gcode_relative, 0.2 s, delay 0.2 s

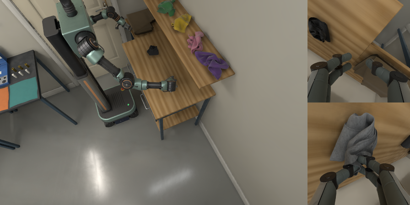R 586 -383 870, 33 58 -75, -33 81 48, 0, tips 0 -7 145, 12 5 147, -12 3 147. L 420 272 952, 48 -13 -87, -41 84 -35, 28, tips 0 23 145, 12 -22 146, -12 -22 146. Base. Camera 211 -1122 2148, 11 43 -90, 93 -36 -6

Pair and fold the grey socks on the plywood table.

T1 G91 G1 X1.5 Y-4.1 Z-5.1 A0.7 B-1.3 C-0.3 S0.0
T2 G91 G1 X0.0 Y0.0 Z0.0 A0.0 B0.0 C0.0 S28.3
